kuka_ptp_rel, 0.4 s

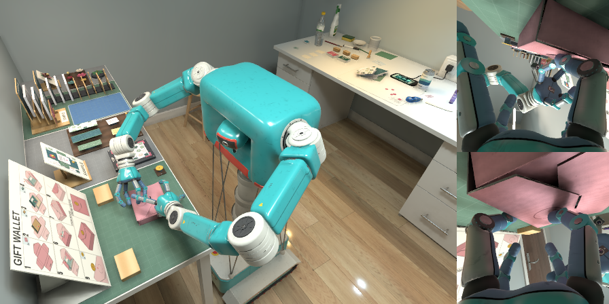R joints 46 45 -50 101 78 -50 -54, 488 -85 53, 22 69 -69, -31 72 62, 59, tips 0 -36 123, 35 0 123, 0 36 123, -36 0 123. L joints 76 41 -99 102 27 12 16, 403 -41 74, 1 -93 -36, 47 32 -82, 80, tips 0 46 123, 93 0 112, 0 -47 123, -96 0 109. Torso joints 421. Base. Camera 587 664 881, -43 -62 -66, -82 57 0

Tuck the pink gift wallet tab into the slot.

R: PTP_REL {A1 0.72, A2 -0.21, A3 0.02, A4 -1.19, A5 1.15, A6 0.15, A7 9.21}
L: PTP_REL {A1 0.02, A2 0.05, A3 0.03, A4 0.09, A5 0.01, A6 -0.05, A7 -0.01}
L: GRIP(88.7)
